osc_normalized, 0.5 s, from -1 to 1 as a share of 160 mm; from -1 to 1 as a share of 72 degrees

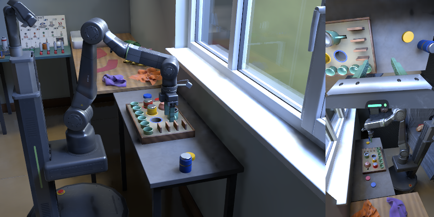R 449 -239 889, 0 0 -100, -2 -100 0, 66. Base. Camera 4 -1598 1584, 26 87 -42, 96 -29 0

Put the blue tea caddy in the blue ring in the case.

[0.005, -0.758, -0.093, 0.000, 0.000, 0.000, -0.20, 0.000, 0.000, 0.000]
